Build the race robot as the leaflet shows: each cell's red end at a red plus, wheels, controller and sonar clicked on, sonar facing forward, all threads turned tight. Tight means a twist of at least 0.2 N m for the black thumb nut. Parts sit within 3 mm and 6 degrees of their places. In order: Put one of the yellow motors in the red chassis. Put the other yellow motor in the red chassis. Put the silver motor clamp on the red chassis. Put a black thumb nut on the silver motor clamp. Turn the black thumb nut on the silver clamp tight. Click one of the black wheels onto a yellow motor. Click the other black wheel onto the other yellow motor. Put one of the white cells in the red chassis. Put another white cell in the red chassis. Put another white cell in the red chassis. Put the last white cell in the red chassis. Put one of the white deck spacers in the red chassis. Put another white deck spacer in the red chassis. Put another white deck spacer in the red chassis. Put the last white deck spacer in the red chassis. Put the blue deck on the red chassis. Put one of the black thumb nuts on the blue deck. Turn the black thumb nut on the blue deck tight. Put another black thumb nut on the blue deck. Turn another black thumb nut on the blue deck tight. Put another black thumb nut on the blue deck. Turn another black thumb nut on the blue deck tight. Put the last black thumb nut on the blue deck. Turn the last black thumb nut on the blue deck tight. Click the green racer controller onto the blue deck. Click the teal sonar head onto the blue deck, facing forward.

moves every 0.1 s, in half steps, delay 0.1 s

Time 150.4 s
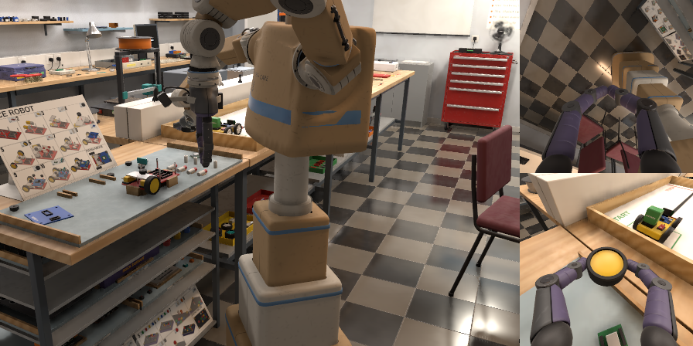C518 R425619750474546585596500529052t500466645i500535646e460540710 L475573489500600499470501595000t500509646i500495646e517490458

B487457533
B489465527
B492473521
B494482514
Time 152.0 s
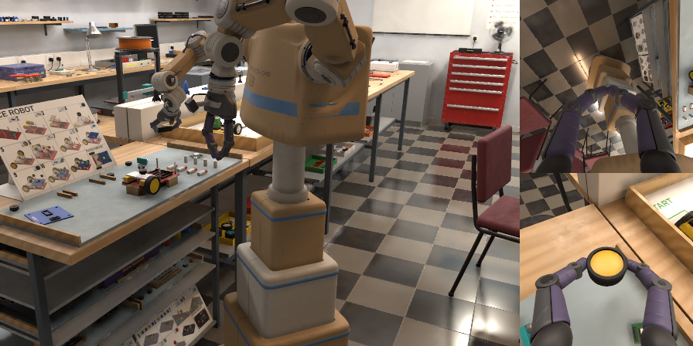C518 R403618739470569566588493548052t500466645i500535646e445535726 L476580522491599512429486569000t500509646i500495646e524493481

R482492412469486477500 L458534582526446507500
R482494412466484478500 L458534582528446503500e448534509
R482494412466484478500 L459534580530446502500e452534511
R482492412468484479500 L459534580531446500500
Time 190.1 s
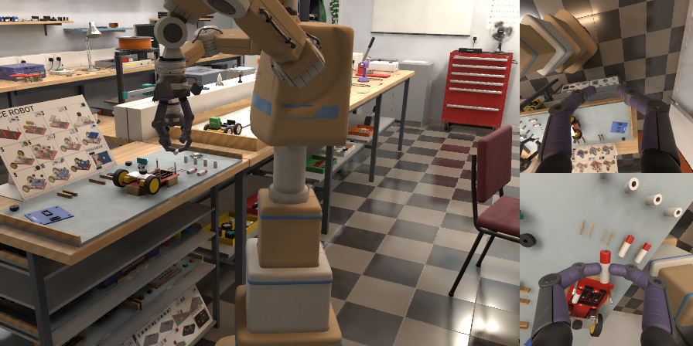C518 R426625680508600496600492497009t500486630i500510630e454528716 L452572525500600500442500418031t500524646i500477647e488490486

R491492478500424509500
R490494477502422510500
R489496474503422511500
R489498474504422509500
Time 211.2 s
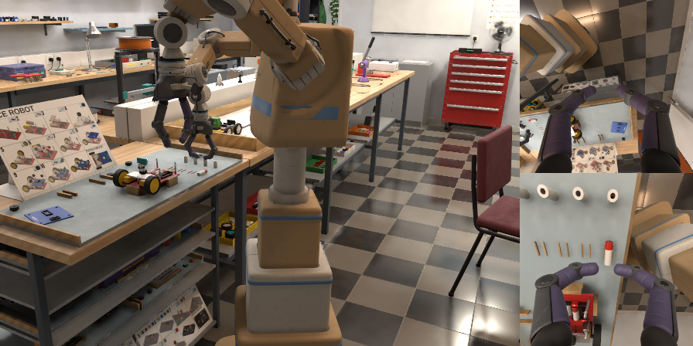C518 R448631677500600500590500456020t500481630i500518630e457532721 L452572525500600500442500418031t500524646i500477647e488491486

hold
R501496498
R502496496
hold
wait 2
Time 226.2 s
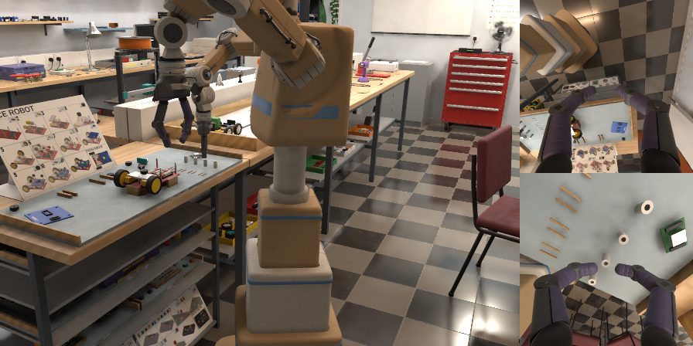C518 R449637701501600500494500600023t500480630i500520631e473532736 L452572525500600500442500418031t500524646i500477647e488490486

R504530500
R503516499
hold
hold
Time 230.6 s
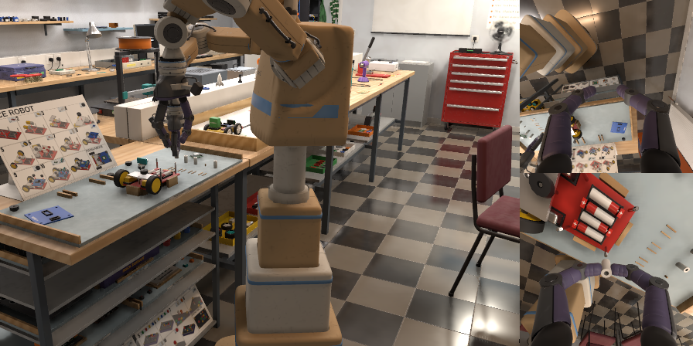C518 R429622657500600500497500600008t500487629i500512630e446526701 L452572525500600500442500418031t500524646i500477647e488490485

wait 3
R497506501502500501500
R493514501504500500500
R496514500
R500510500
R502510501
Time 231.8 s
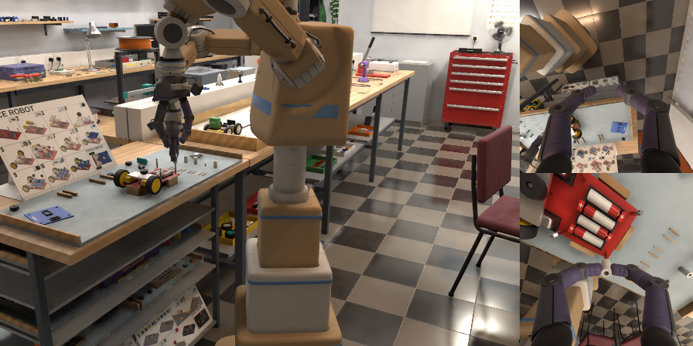C518 R428626657500600502497498600008t500487629i500512630e445529698 L452572525500600500442500418031t500524646i500477647e488490485

hold
R504510502
R504522502
R504532502
R502532501
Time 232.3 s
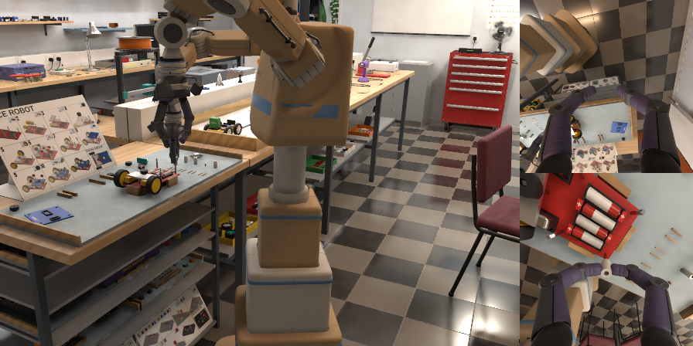C518 R428629657500600502497498600008t500487629i500512630e445531698 L452572525500600500442500418031t500524646i500477647e488490485

R502530501
R502524501
R502514501
R504504502
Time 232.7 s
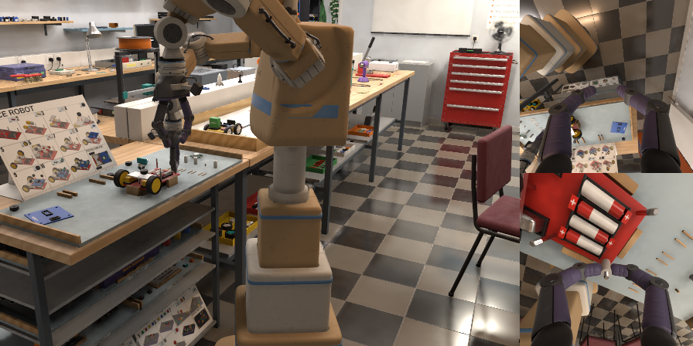C518 R428635657500600502497498600008t500487629i500512630e445535697 L452572525500600500442500418031t500524646i500477647e488490485

hold
hold
Rt500503499i500494498
Rt500501499i500498499
Rt500499500i500501500
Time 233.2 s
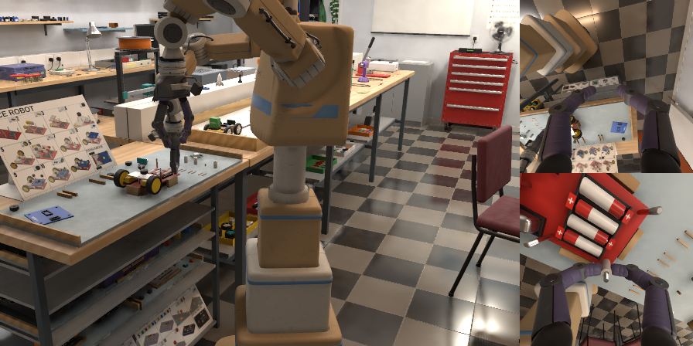C518 R428636657500600502497498600008t500487629i500512630e445535697 L452572525500600500442500418031t500524646i500477647e488490485

Rt500497500i500503500
Rt500495500i500505500
hold
Rt500498500
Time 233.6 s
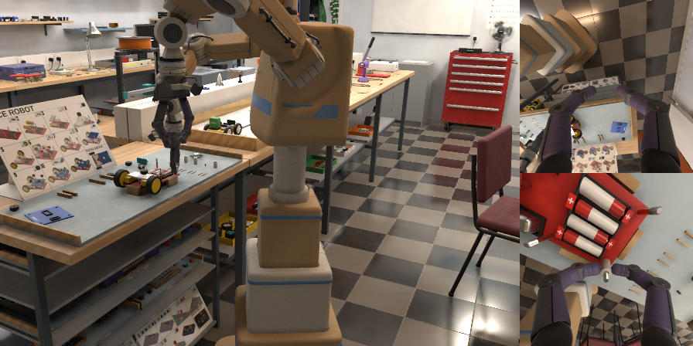C518 R428636657500600502497498600014t500484629i500515631e445535697 L452572525500600500442500418031t500524646i500477647e488490485

Rt500499500i500502500
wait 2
R502494501t500500501
R502480501
R502462501
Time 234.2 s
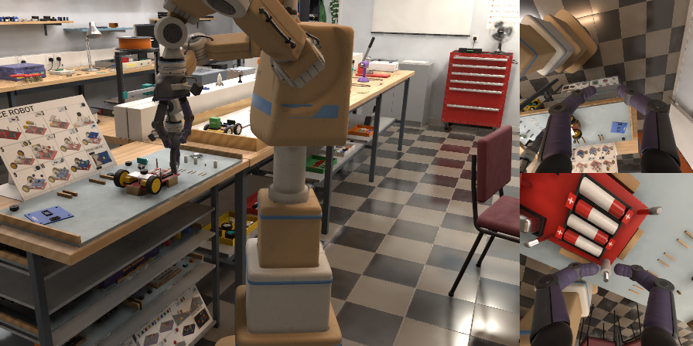C518 R428636657500600502497498600020t500481630i500518631e445535697 L452572525500600500442500418031t500524646i500477647e488490485

R502452501
R502454501
R504470502
hold
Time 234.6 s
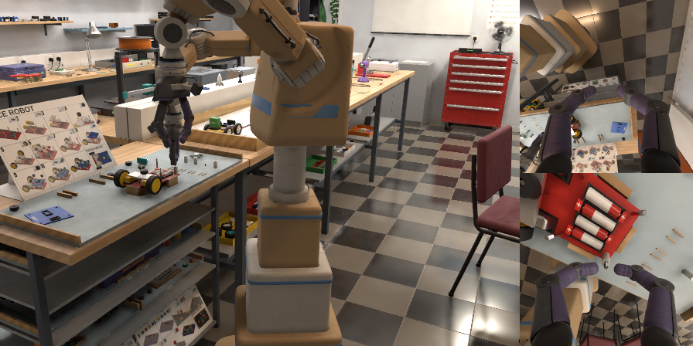C518 R428628657500600502497498600020t500481630i500518631e445530699 L452572525500600500442500418031t500524646i500477647e488490485

hold
R502498501
R503496504t500499500i500501500
R505488521500508500500
R509480543500520500500
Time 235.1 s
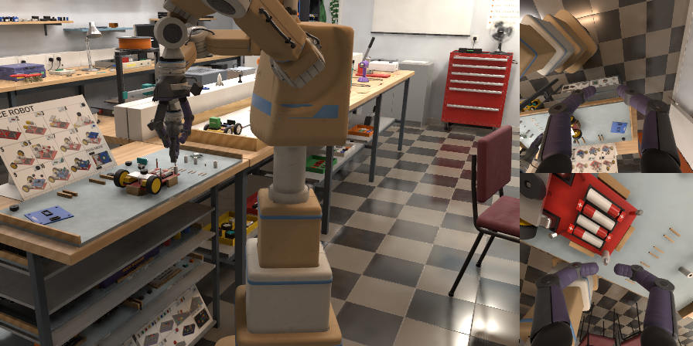C518 R428626657500600502497498600021t500481630i500518631e445529699 L452572525500600500442500418031t500524646i500477647e488490485

R515478571499538502500i500501500
R521484590499552502500
R524490602499562502500
R524496607498566499500
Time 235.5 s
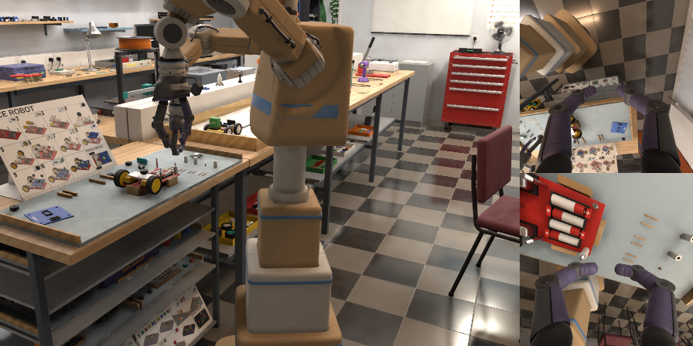C518 R430623670499600502521498598022t500480630i500519631e451528711 L452572525500600500442500418031t500524646i500477647e488490485

R522498606498568499500
R523502604500566500500
R523510600500560500500e559506560
R520522592500552500500e555508546
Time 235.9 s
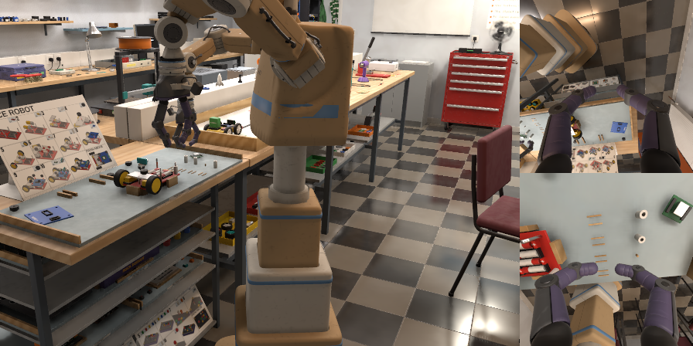C518 R435623691500600500563500578023t500480630i500519631e464529728 L452572525500600500442500418031t500524646i500477647e488490485

R515526566500536500500e537508528
R511524544502524501500
R507514522502512501500
hold
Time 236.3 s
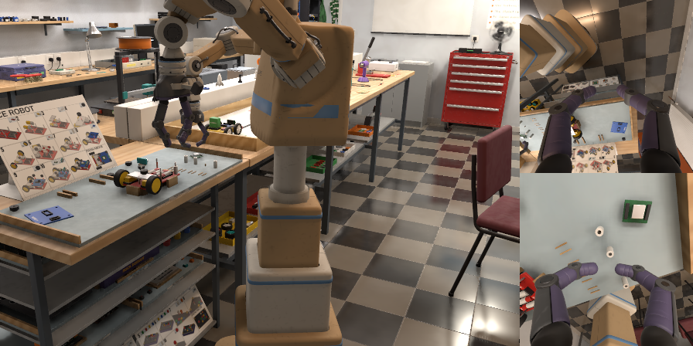C518 R438628706500600500582500557023t500480630i500519631e472530736 L452572525500600500442500418031t500524646i500477647e488490486

hold
R501496498
hold
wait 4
R506520497
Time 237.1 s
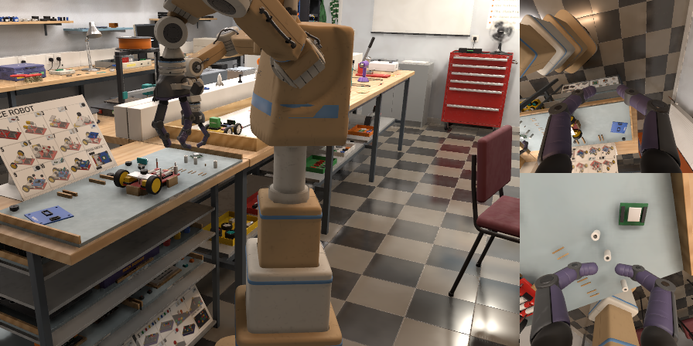C518 R438629707500600500583500555023t500480630i500519631e473531736 L452572525500600500442500418031t500524646i500477647e487490486

R509542496
R509550496
R506540497497500501500
R505534498
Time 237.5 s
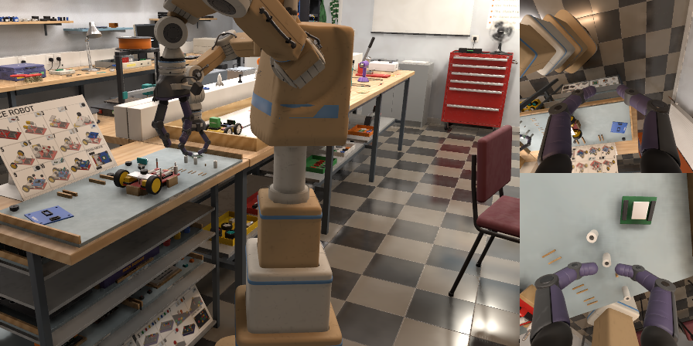C518 R439637706500600500583500555023t500480630i500520631e471534735 L452572525500600500442500418031t500524646i500477647e487490486

R505528498
R503518499
hold
hold
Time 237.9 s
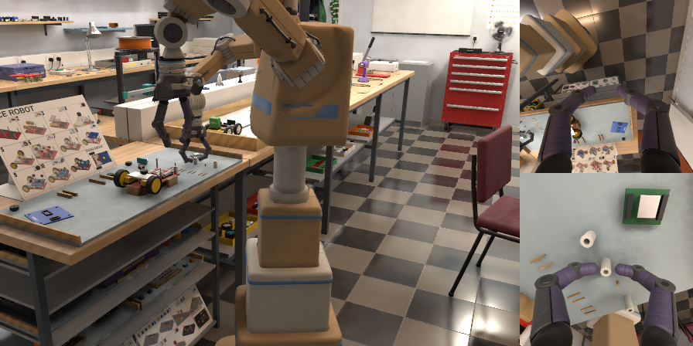C518 R439642706500600499583500555023t500480630i500520631e471537734 L452572525500600500442500418031t500524646i500477647e488490486

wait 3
R504496497
hold
hold
R501496498
hold
Rt500505500i500495500
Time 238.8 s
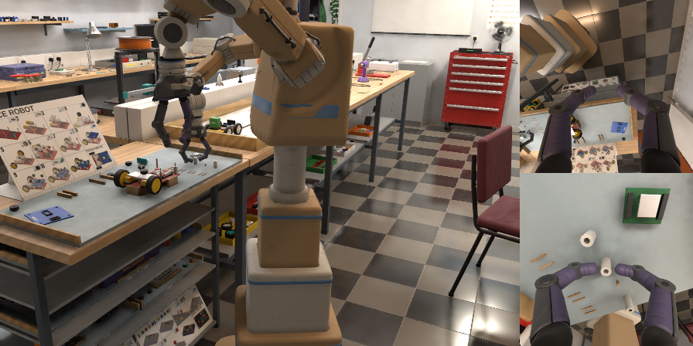C518 R439642706500600499583500555023t500480630i500520631e471537734 L452572525500600500442500418031t500524646i500477647e487490486

hold
Rt500505500i500495500
Rt500503500i500495500
Rt500503500i500495500
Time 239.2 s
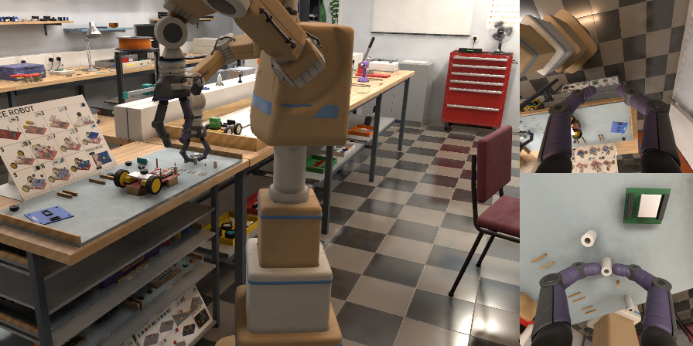C518 R439642706500600499583500555013t500485630i500515631e471537734 L452572525500600500442500418031t500524646i500477647e487490486

Rt500503500i500495500
Rt500500498i500498498
Rt500501497i500495496
Rt500503496i500492494
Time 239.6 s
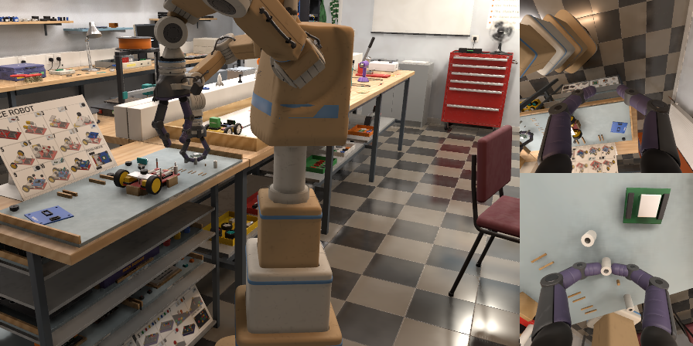C518 R439642706500600499583500555010t500486630i500513631e471537734 L452572525500600500442500418031t500524646i500477647e487490486

Ri500493496
R503494499t500505498
R503486499
R503474499t500504499
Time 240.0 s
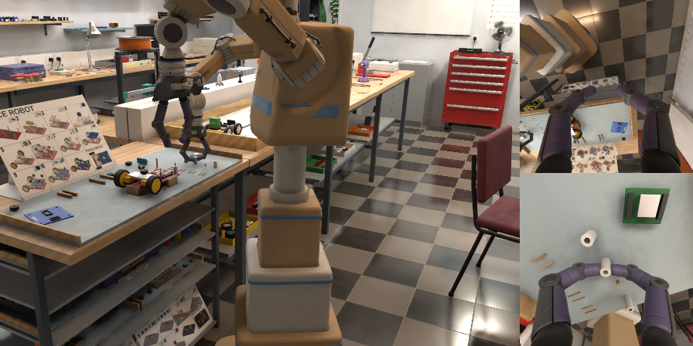C518 R439642706500600499583500555009t500486629i500512629e471537734 L452572525500600500442500418031t500524646i500477647e487490486

R503460499
R499448497
R493434487500504500500
R484422474501508498500
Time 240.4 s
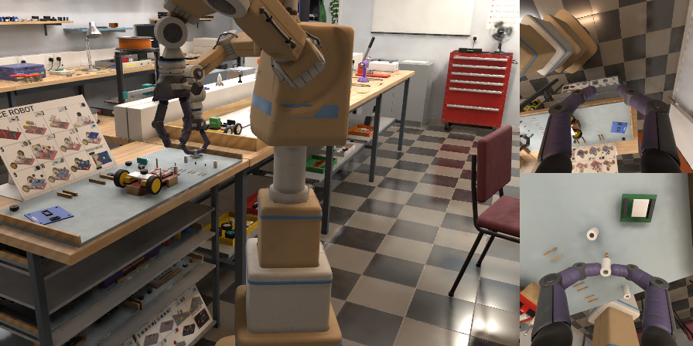C518 R439634706500600499583501555009t500487629i500512629e473534736 L452572525500600500442500418031t500524646i500477647e487490486

R470420453501514498500
R459430436501522498500
R447454419501528498500e430478439
R441478409501534498500e421484421
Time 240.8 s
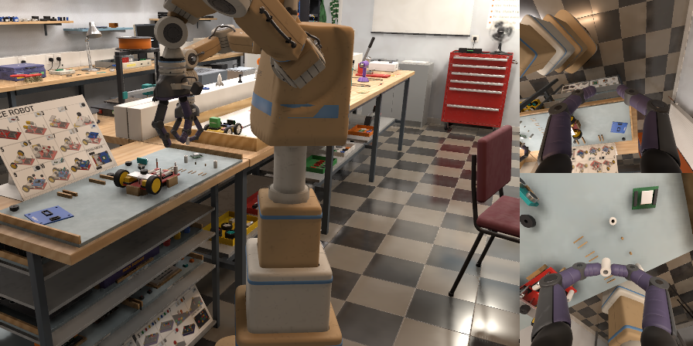C518 R432619696500600499590501545009t500487629i500512629e468528732 L452572525500600500442500418031t500524646i500477647e487490486

R440494408501536498500e424486411
R438498407502536501500e431492403
R440502411501534503500e442500403
R447508416499530502500e452512410
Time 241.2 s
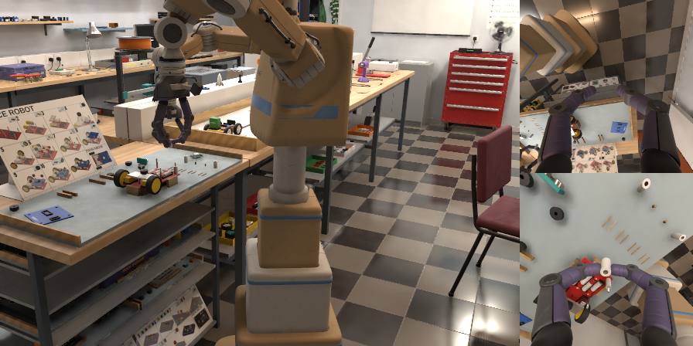C518 R419618677501600500598499521009t500487629i500512629e453525715 L452572525500600500442500418031t500524646i500477647e488490486

R458514433499522502500
R472518454499514502500
R486512479
R497502494499502502500
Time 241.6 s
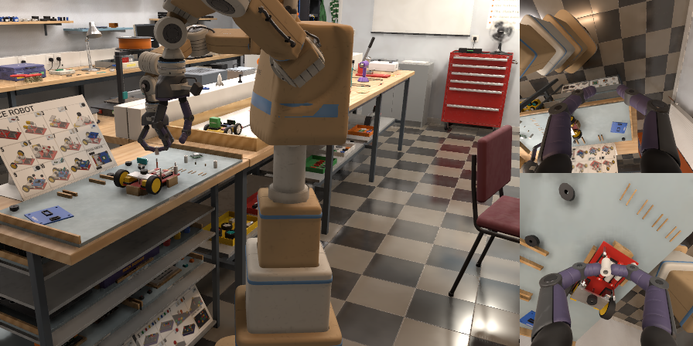C518 R411621664501600500600499507009t500487629i500512629e445528699 L452572525500600500442500418031t500524646i500477647e487490485

hold
hold
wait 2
R503498504
hold
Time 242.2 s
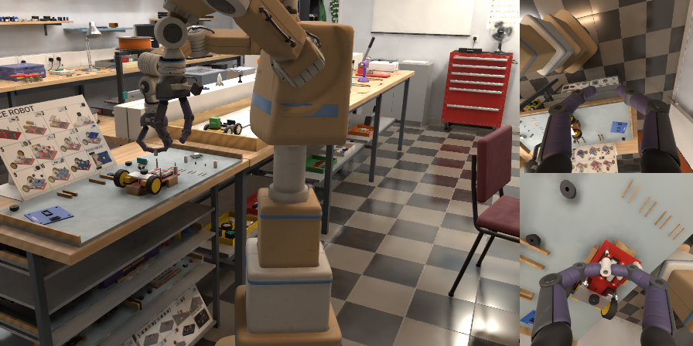C518 R410622664500600500600500507009t500487629i500512629e445528698 L452572525500600500442500418031t500524646i500477647e487490485

hold
hold
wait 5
R503506506499502502500
R503512511
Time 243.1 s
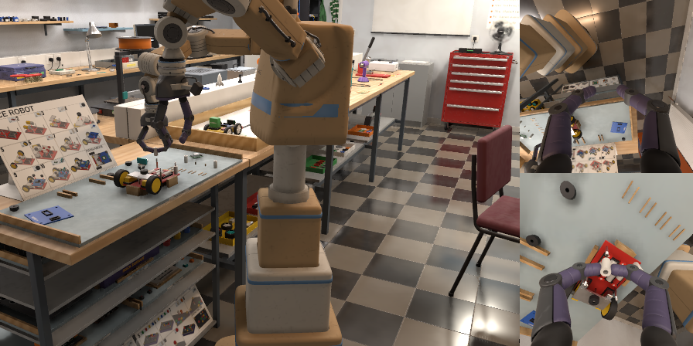C518 R410622664500600500600500507009t500487629i500512629e445528698 L452572525500600500442500418031t500524646i500477647e487490485

R504514509
R503510504
R504508502
R502508501
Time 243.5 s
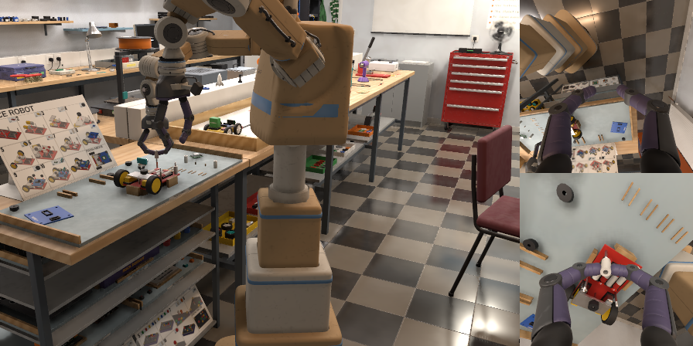C518 R410625666499600499600501506009t500487629i500512629e446530699 L452572525500600500442500418031t500524646i500477647e487490485

hold
hold
hold
R504510500
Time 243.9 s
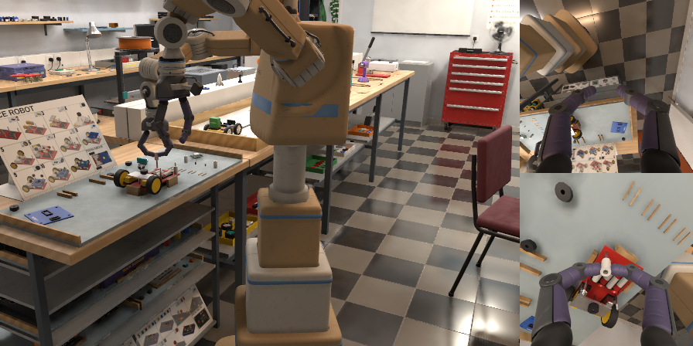C518 R410626666499600499600501506009t500487629i500512629e445531699 L452572525500600500442500418031t500524646i500477647e487490485

R504522500
R504532502
R502530501
R504530502
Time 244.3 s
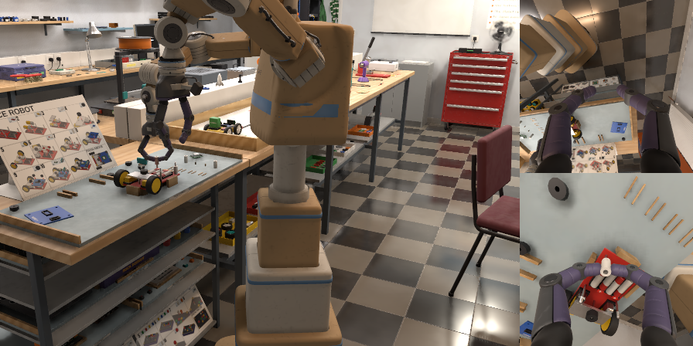C518 R410631666500600499600500506009t500487629i500512629e445534698 L452572525500600500442500418031t500524646i500477647e487490485

R502524501
R504514502
hold
hold
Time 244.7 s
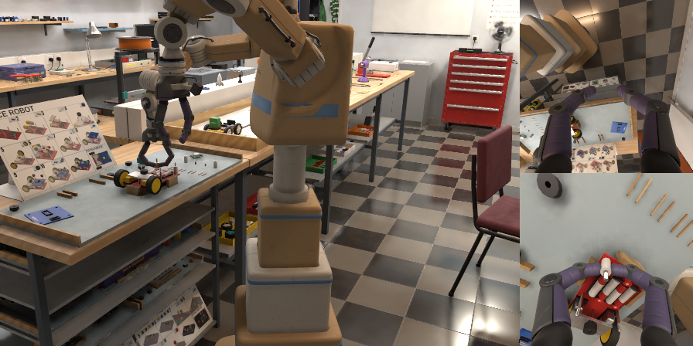C518 R410636666499600499600501506009t500487629i500512629e445537697 L452572525500600500442500418031t500524646i500477647e487490485

Rt500505498i500493498
Rt500504498i500495498
Rt500501499i500498499
Rt500499500i500501499
Rt500496500i500503499
Rt500495500i500504500
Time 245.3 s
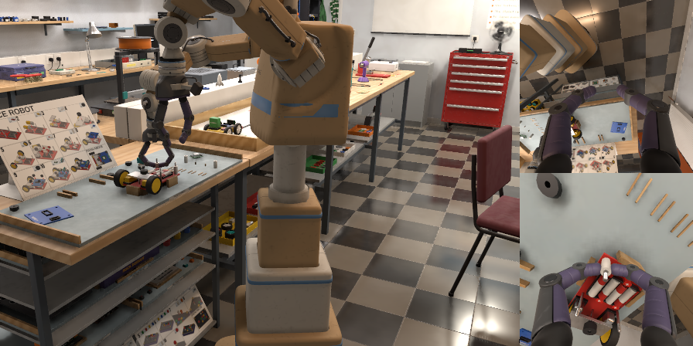C518 R410636666499600499600501506010t500486630i500512630e445537697 L452572525500600500442500418031t500524646i500477647e487490485

Ri500504500
Rt500498500
Ri500503500
R502494501i500502501
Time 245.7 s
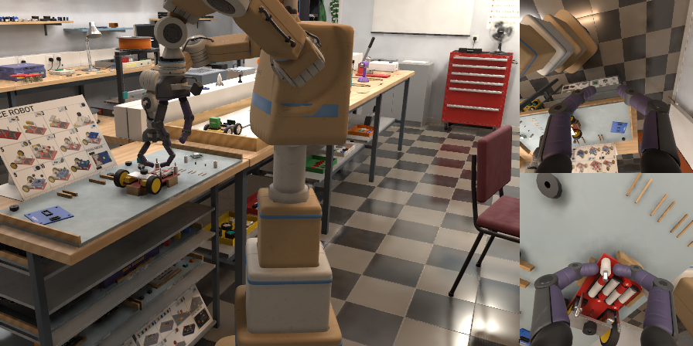C518 R410636666499600499600501506019t500481629i500517630e445537697 L452572525500600500442500418031t500524646i500477647e487490485

R502480501
R503462499
R502452501
R504452502
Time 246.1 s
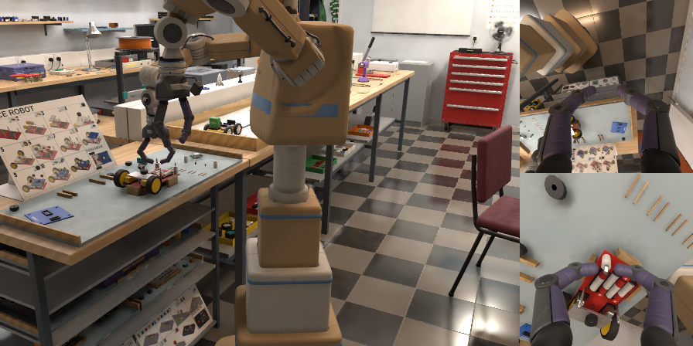C518 R410631666499600499600501506021t500481630i500518631e445535698 L452572525500600500442500418031t500524646i500477647e487490485

R504468502
R503486499500500500500
hold
hold
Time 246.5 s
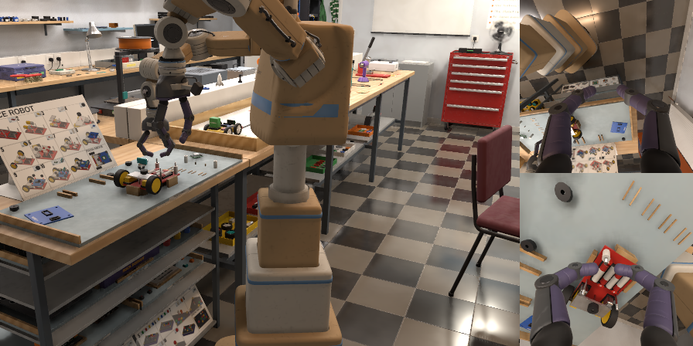C518 R410626666499600499600501506021t500481630i500518631e446531700 L452572525500600500442500418031t500524646i500477647e487490485

R510490519500504500500t500499501i500501500
R519482541500510500500
R528478568500520500500
R533482585500526500500
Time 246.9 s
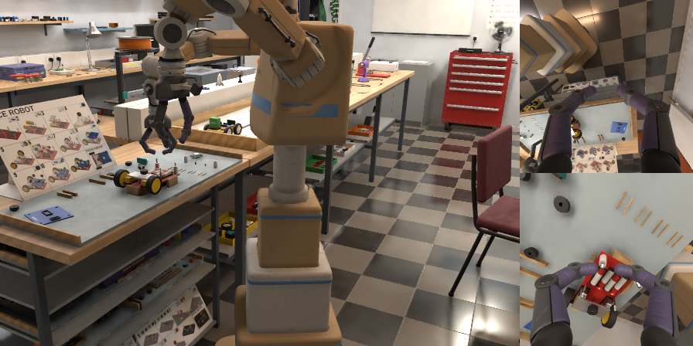C518 R412624671499600500600501501022t500480630i500519631e447530704 L452572525500600500442500418031t500524646i500477647e487490485

R536488595500532500500
R539494599501534498500
R541498600499536497500
R539502594499534497500
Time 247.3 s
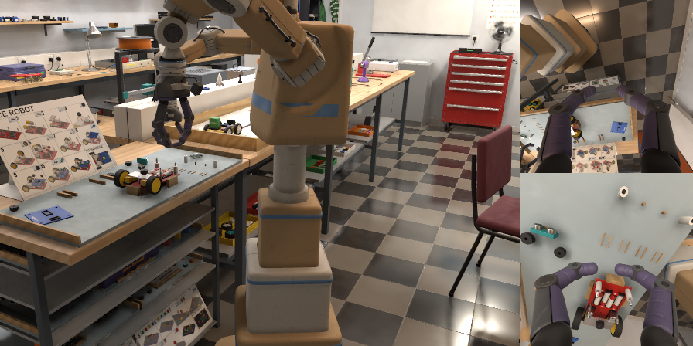C518 R419622690499600500598501478023t500480631i500519631e456529720 L452572525500600500442500418031t500524646i500477647e487490485

R536512591501530498500
R534522583501526498500e539504538
R526526563500518500500
R519524541502512501500
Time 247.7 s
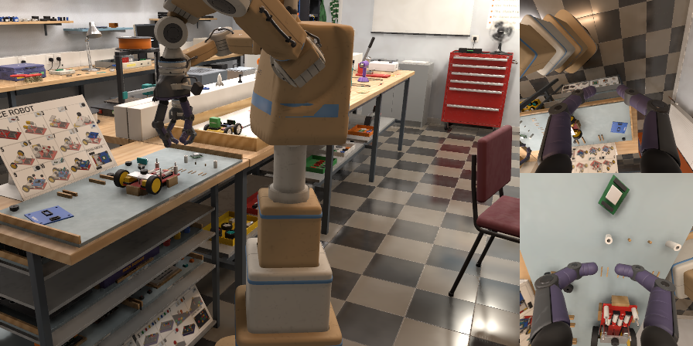C518 R426626708500600499591500459023t500480631i500519631e466530731 L452572525500600500442500418031t500524646i500477647e487490485

R510514519
hold
R503496499500500500500
R503496499
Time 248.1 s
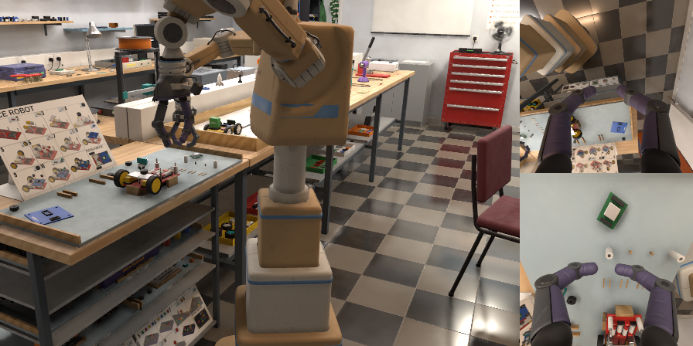C518 R428629712500600500590500456023t500480631i500519631e469532733 L452572525500600500442500418031t500524646i500477647e487490486

hold
hold
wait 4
R506520497
R510542494
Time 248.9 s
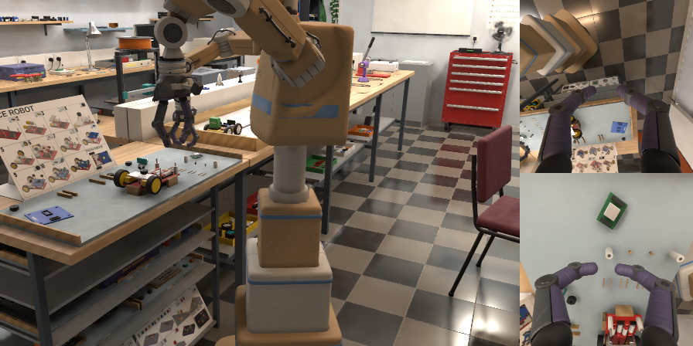C518 R428629712500600500590500456023t500480631i500519631e469532733 L452572525500600500442500418031t500524646i500477647e487490486

R509550496500502500500
R506542497
R504534497
R504530497
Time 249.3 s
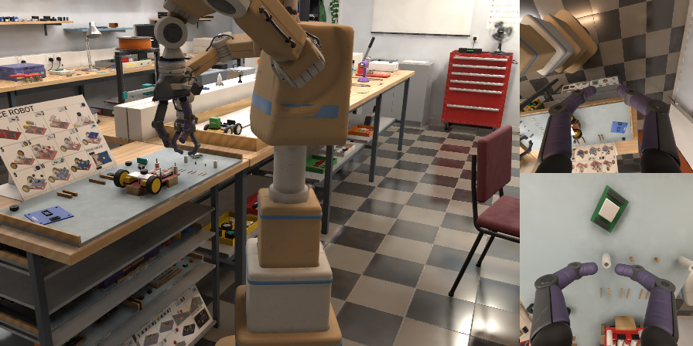C518 R429638711500600500589500455023t500480631i500519631e468536732 L452572525500600500442500418031t500524646i500477647e487490486

R503516499
hold
hold
hold
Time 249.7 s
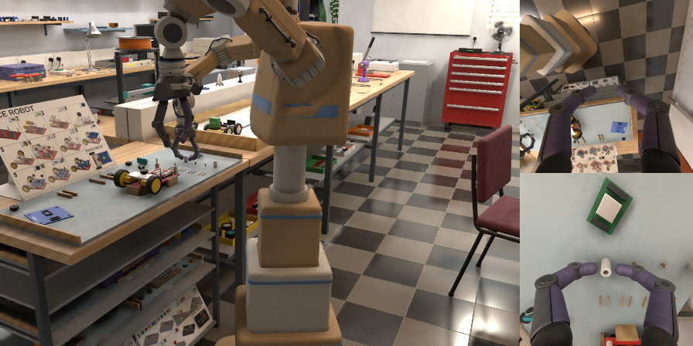C518 R429642711500600500589500455023t500480631i500519631e467539731 L452572525500600500442500418031t500524646i500477647e487490485

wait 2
R502496496
hold
R502496496
hold
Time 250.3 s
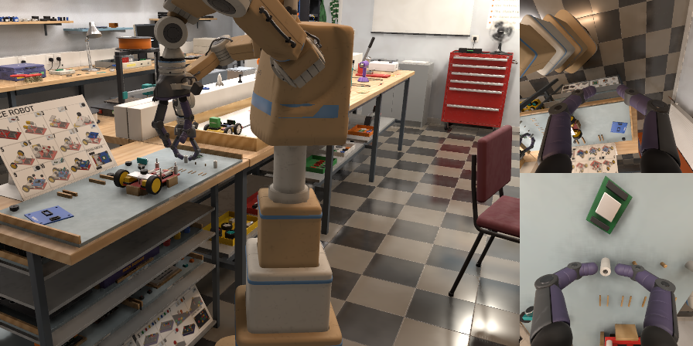C518 R429642711500600500589500455023t500480631i500519631e467538731 L452572525500600500442500418031t500524646i500477647e487490486

hold
Rt500506500i500495500
hold
Ri500495500
Rt500503500i500495500
Rt500498500i500495500
